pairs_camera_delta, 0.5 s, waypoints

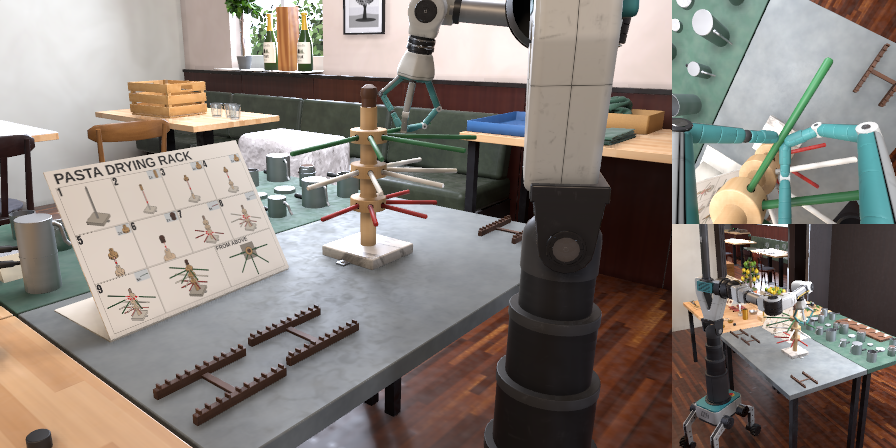R 156 -196 1397, -13 89 44, 72 39 -57, 6, tips 0 -14 166, 6 5 166, -5 5 166. Base. Camera 470, -1 -96 -29

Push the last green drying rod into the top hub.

position x=+4 y=-19 z=-6 rotation rx=+0.1 ry=+0.0 rz=-0.1 grip=+20 thumb thumb_x=+0 thumb_y=-5 thumb_z=+1 index index_x=+10 index_y=+4 index_z=+2 middle middle_x=-12 middle_y=+5 middle_z=+1 | base forward=+0 left=+0 turn_left=+0.0
